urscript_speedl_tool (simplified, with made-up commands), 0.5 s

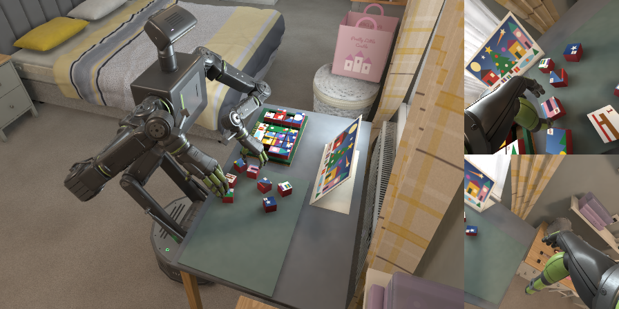R -102 732 673, 0 100 -1, 93 0 -36, 96, tips 15 -12 123, 21 106 124, 4 106 125, -13 107 122, -28 104 102. L 50 1065 1089, 0 100 1, -92 0 40, 56, tips 15 -11 124, 24 -82 125, 6 -82 125, -10 -40 66, -22 -39 59. Base. Camera 1909, -3 68 73, 100 4 0

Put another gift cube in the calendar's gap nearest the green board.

right: speedl(in_tool([0.000, 0.000, 0.000, 0.00, 0.00, 0.00]), a=5)
right: rq_move(0)
right: set_thumb([0.000, 0.000, 0.000])
right: set_index([0.000, 0.000, 0.000])
right: set_middle([0.000, 0.000, 0.000])
right: set_ring([0.000, 0.000, 0.000])
right: set_little([0.000, 0.000, 0.000])
left: speedl(in_tool([-0.003, 0.000, 0.053, 0.00, 0.00, 0.00]), a=5)
left: rq_move(125)
left: set_thumb([0.000, -0.010, 0.000])
left: set_index([0.000, 0.011, 0.000])
left: set_middle([0.000, 0.011, 0.000])
left: set_ring([0.000, 0.000, 0.000])
left: set_little([0.000, 0.000, 0.000])
set_base([0.000, 0.000, 0.000])
